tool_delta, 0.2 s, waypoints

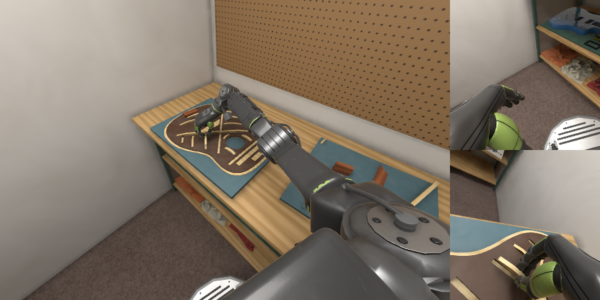R -90 505 586, -3 100 8, -99 -2 -14, 4, tips 16 36 125, 23 56 126, 6 55 126, -10 43 57, -22 41 53. L -254 660 -76, 37 92 11, 58 -14 -80, 96, tips 15 12 123, 21 -106 124, 4 -106 125, -13 -107 122, -28 -104 102. Base. Head -29 46. Camera 1432, 0 72 70, 100 0 0

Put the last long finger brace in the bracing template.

R500503508503493497496t500509497i500496499m500496497r500499499l500500500 L500500500t500500500 B500500500 E501500
